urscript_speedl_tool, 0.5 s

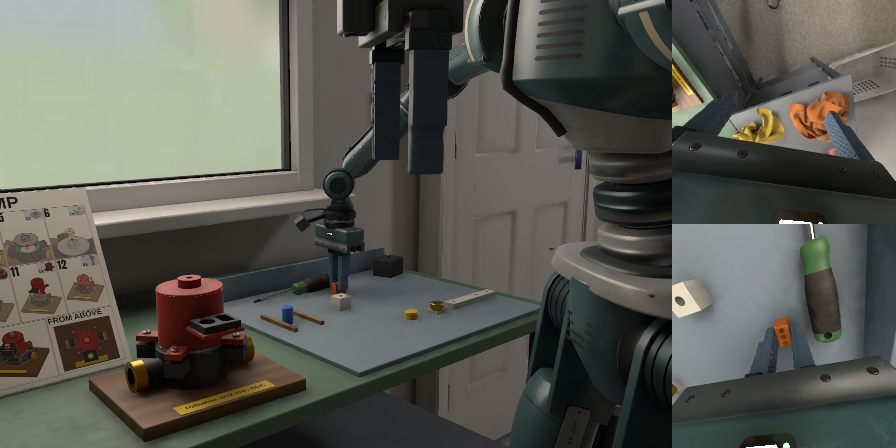R 5 359 1354, -1 100 0, -61 -1 80, 18. L 47 28 467, 0 100 0, 13 0 -99, 110. Base. Camera 393, 0 17 99, 100 0 0

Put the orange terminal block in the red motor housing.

speedl(in_tool([0.004, -0.008, -0.022, 0.00, 0.00, -0.05]), a=5) # right
rq_move(230) # right
speedl(in_tool([0.000, 0.000, 0.000, 0.00, 0.00, 0.00]), a=5) # left
rq_move(0) # left
set_base([0.000, 0.000, 0.000])
